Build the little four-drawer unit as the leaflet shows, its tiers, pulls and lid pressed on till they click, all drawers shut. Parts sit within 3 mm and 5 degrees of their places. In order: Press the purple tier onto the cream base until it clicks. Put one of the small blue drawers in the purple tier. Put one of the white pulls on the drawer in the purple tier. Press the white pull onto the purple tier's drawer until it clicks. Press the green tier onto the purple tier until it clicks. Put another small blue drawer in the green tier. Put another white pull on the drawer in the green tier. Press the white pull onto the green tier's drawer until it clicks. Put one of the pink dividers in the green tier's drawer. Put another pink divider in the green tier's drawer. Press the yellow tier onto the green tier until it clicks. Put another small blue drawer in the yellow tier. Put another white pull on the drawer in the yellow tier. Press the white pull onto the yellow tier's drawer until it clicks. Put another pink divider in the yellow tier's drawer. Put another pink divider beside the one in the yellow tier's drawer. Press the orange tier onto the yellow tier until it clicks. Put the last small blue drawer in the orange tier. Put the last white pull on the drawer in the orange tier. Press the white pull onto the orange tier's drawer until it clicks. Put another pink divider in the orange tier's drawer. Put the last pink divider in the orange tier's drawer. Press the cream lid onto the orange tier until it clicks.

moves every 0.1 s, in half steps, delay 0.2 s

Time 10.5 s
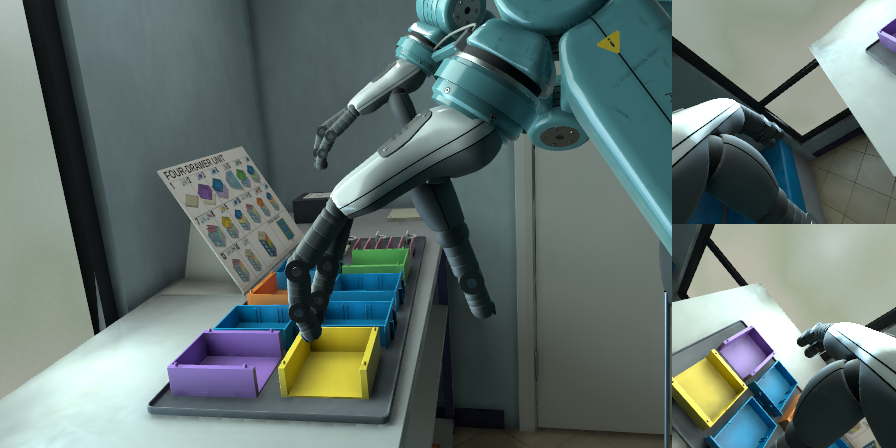C513 R516526434500600500400500502096t514465608i521629608m504627611e589517469 L510538339500600500600500498096t515512623i521394624m504394625e567542300

R470514497490526506500t501509508i500488509m500490509 L506518452499500512500e517516424
R454520494487540512500t501511509i500487510m500489510 L508530428500500516500e543522407
R446524494488548516500t501510508i500494505m500495504 L508534416502500521500e575526410
R444526496489552520500i500496503m500495504 L510536408501500523500e595522404
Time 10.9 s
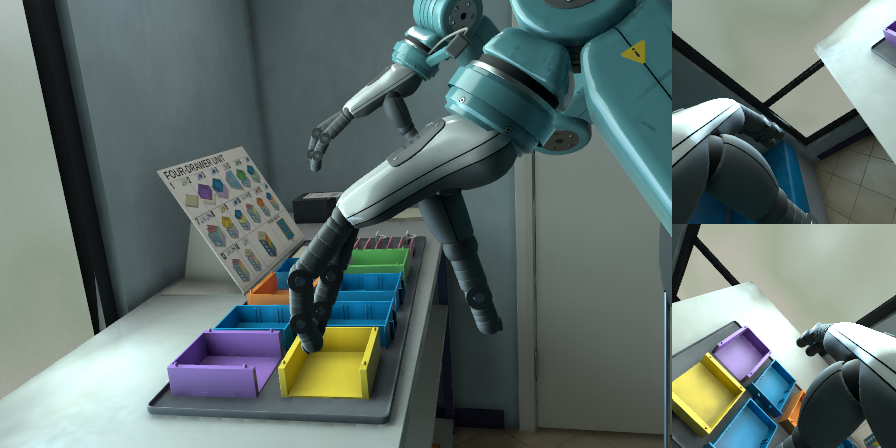C513 R513528434498600497401498511096t514467609i521625612m504626612e588519468 L511540334496600500600504498096t515512623i521394624m504394625e569543293

R444526496491554523500t500503502i500495502m500497501 L510536406501500523500
R442526492492556525500t500494495i500498501 L510538406499500522500
R442526492494556525500t500498498m500498501 L510538406499498524500
R442526492493554523500t500501500 L511536410501500525500
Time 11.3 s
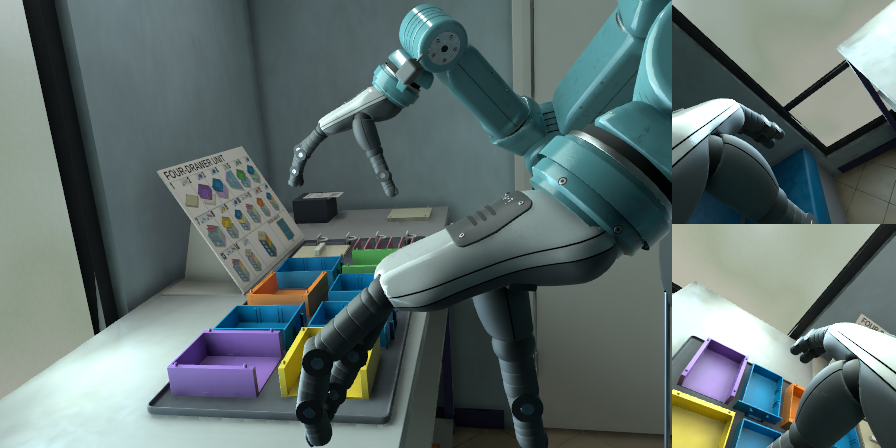C513 R500533433483598492412488547096t515477617i521617618m504618618e583528458 L512547316480598501598520498096t515512623i521394624m504394625e587547272

R442528493492554519500t500502501 L510534416501500523500
R438528493488552516500t500503502 L507528430500500518500
R436528492487552513500t500511504i500492503m500495501 L505522448499500514500
R436528494483550513500t501501501i500499500m500501500 L502512472
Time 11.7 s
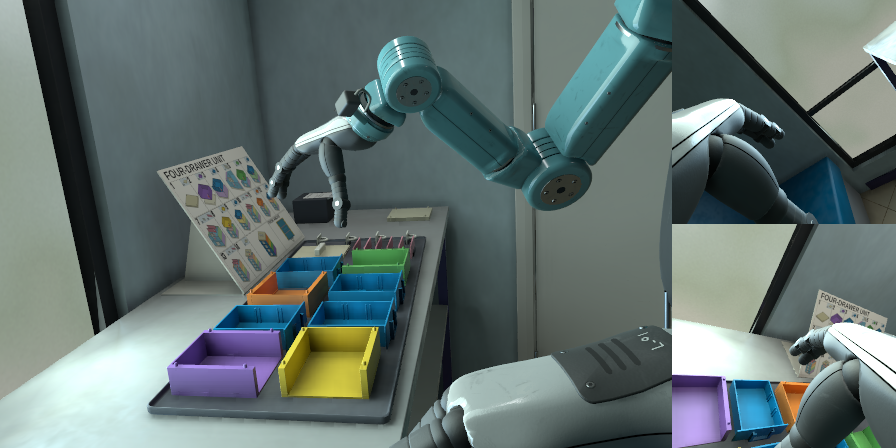C513 R487539431465594497441480578096t515476616i521616618m504616619e575536444 L514555296464593501593536499096t515512623i521394624m504394625e609540252

R438528495481548512500t500499500i500501500m500501500e447492435 L500504490
R440526493482546515500e447486441
R442526492484546515500
R444526492486544517500
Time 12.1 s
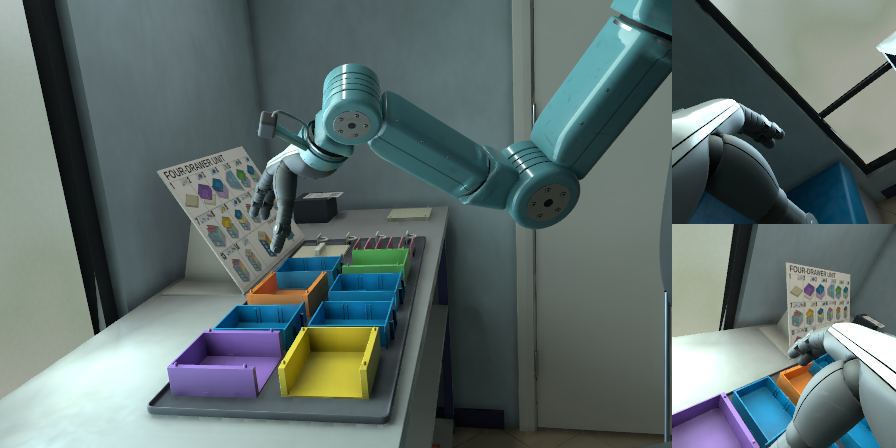C513 R474544430456590500474488596096t516480618i521614619m504616620e563536428 L514557289458591501591542498096t515512623i521394624m504394625e616536247

R446524492488542518500
R456520495493534515500
R466514495495526511500
R482508496496514507500
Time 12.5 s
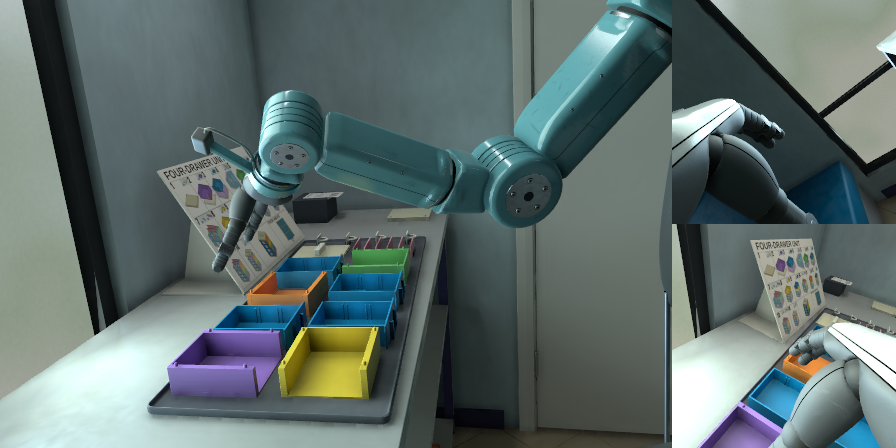C513 R461550428447585507508497600096t515477618i521616618m504616620e553532416 L514557289458591500591542498096t515512623i521394624m504394625e616536247

R494502499
hold
hold
hold
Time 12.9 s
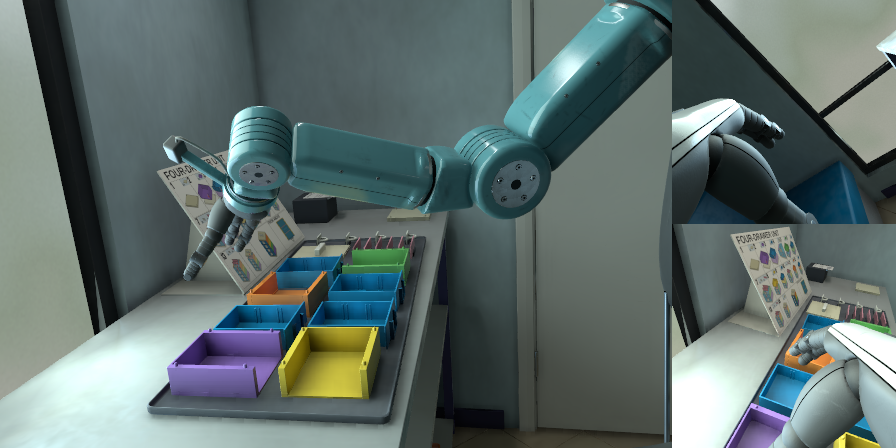C513 R457551427444582511520500598096t515477618i521616618m504616620e549528411 L514557289458591500591542498096t515512623i521394624m504394625e616536247

R500502500 L500502500
R500512500e501512488 L500512500e508514512
R500528500e502532474 L500528500e516536528
R500544500e501548466 L500542500e520552539
R498554500e503552466 L500552500e522556542
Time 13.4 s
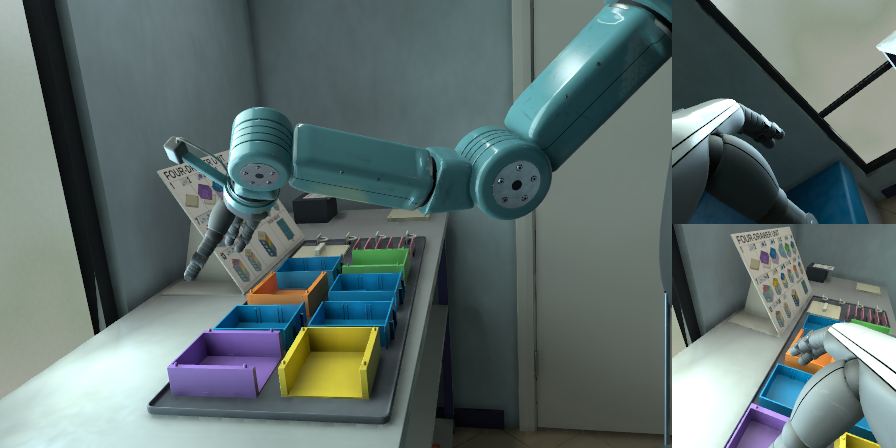C513 R457552428444582511520500598096t515477618i521616618m504616620e549529410 L514558289458591501591542498096t515512623i521394624m504394625e616537248

R498548500e500550471 L500548500e517552534
R500542500e499548475 L500544500e512548529
R502540500e499546475 L500540500e511546527
R502536500e500546473 L500536500e511546527
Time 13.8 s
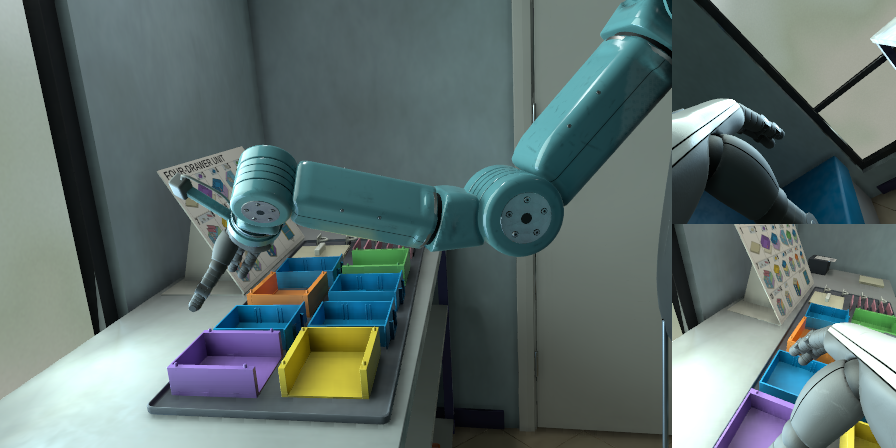C513 R456563428444582511519500598096t515477618i521616618m504616620e550539404 L514569289458591500591542498096t515512623i521394624m504394625e621548256

R500524500e496544472 L500524500e507546526
Re495524474 Le504530521
hold
hold
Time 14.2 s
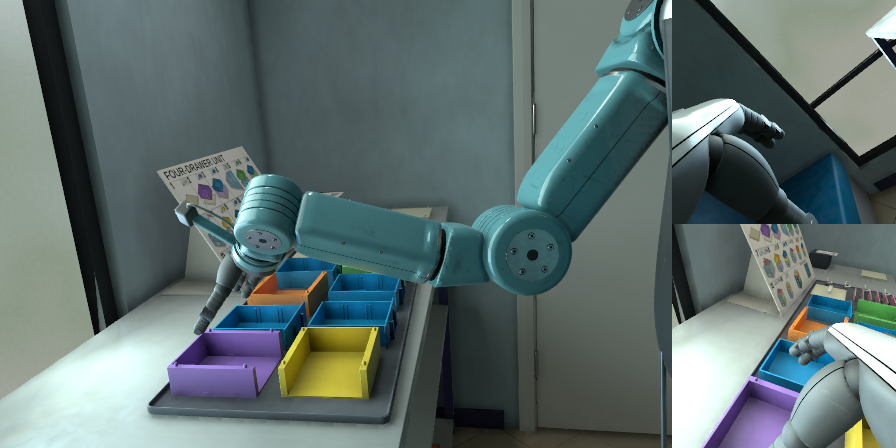C513 R457570428444582511519500598096t515477618i521616618m504616620e550549398 L514576289458591501591542498096t515512623i521394624m504394625e623558261

R502502500
hold
R500506500 L500502500
R498526500500502500500e500506518
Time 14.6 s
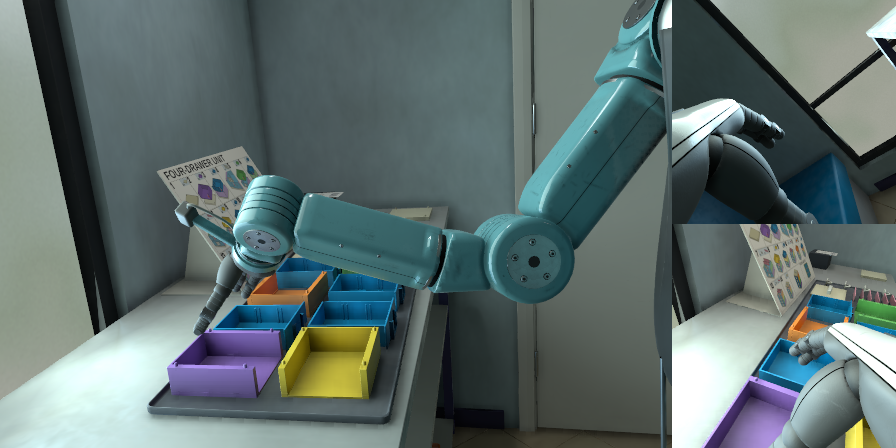C513 R457570428444582511519500598096t515477618i521616618m504616620e549550396 L514576289458591500591542498096t515512623i521394624m504394625e623559263

R496548499e501508533
R496560501500502500500e503508533
R498558502500502500500e502504527
R500550500e501502525
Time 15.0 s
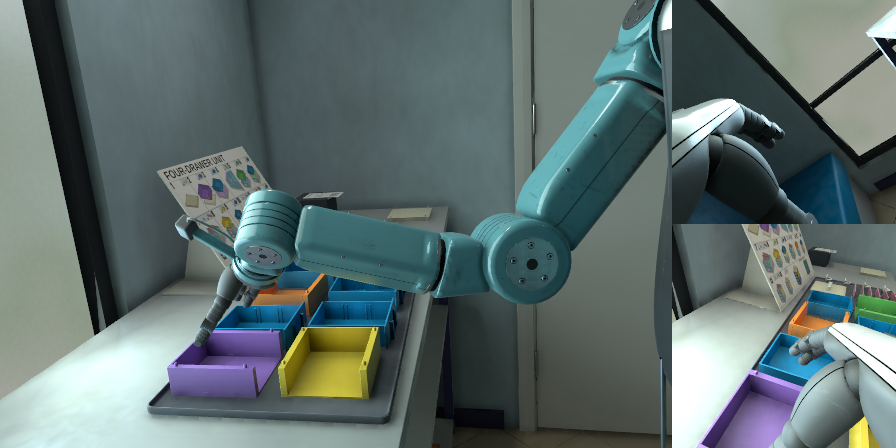C513 R456575428444582512520500598096t515477618i521616618m504616620e550551400 L514576289458591501591542498096t515512623i521394624m504394625e623559263

R500540500e499502522
R500528500e500500516
R500516500e499500512
hold
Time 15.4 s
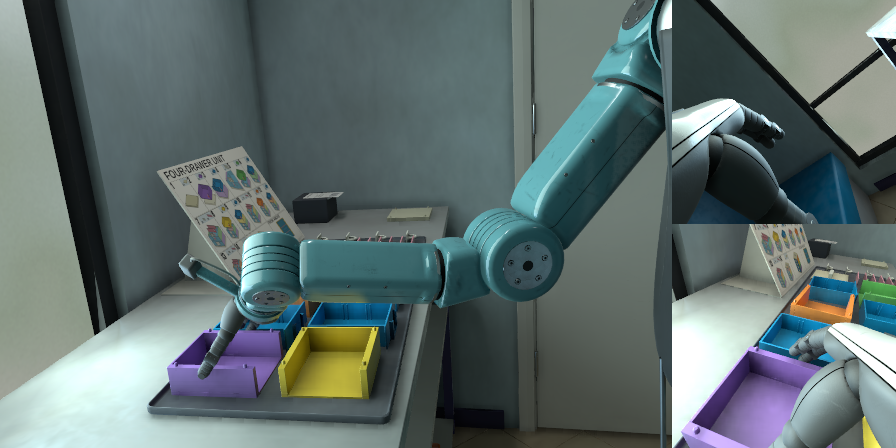C513 R456586428444582512521500598096t515477618i521616618m504616620e550552405 L514576289458591500591542498096t515512623i521394624m504394625e623559263

R500502500
hold
Rt500504502i500495503m500496502
Rt500505503i500493504m500495503
Ri500498501m500495503
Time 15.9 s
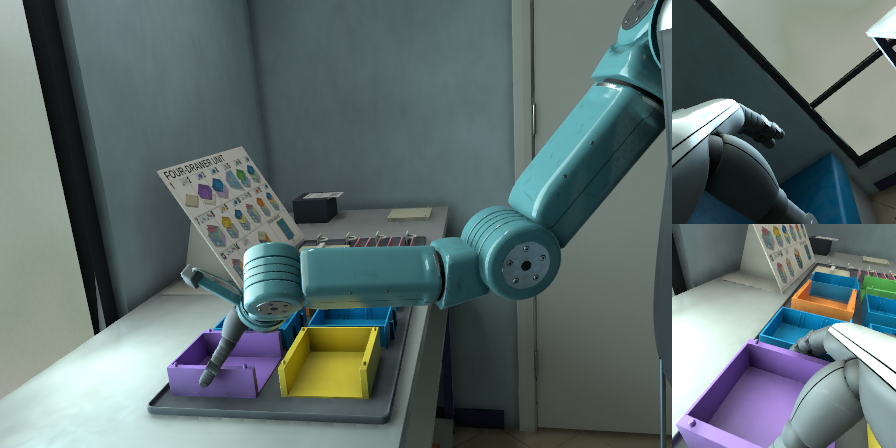C513 R456588428444582512521500598096t515477618i521616618m504616620e550552407 L514576289458591500591542498096t515512623i521394624m504394625e623559263

Rt500499499m500495503
Rt500498498m500495503
R500502500t500512504i500491504m500497501
Rt500530507i499481506m500492500
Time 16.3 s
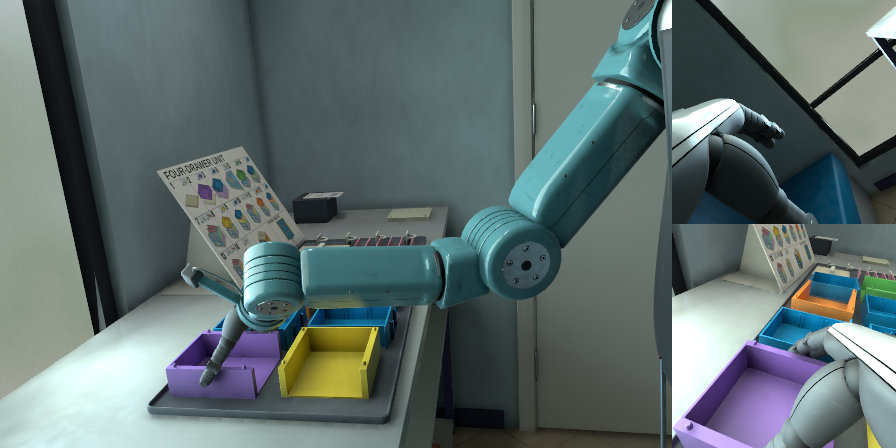C513 R456588428444582512521500598096t515479619i521614620m504612623e550552407 L514576289458591500591542498096t515512623i521394624m504394625e623559263

Rt501546506i499472506m500488500
R500498500t501547505i499470506m500485501
R500488502t501545504m500484502e497498512
R500476500i499469506e495496521
